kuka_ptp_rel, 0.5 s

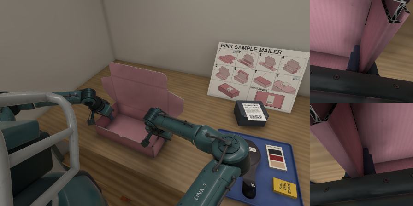R joints 102 20 -107 97 79 -72 80, 512 -46 19, 35 -1 -94, 1 100 -1, 9. L joints 106 57 -111 108 78 -66 54, 515 264 28, 38 -1 -92, 2 100 0, 9. Torso joints 300. Base. Camera 22 -297 695, 66 38 -64, 45 -89 -6

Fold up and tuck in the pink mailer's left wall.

R: PTP_REL {A1 -0.06, A2 -0.12, A3 0.00, A4 -0.27, A5 0.09, A6 0.01, A7 -0.17}
R: GRIP(0.0)
L: PTP_REL {A1 -2.03, A2 -0.31, A3 -0.51, A4 -0.48, A5 -1.75, A6 1.71, A7 0.65}
L: GRIP(7.8)
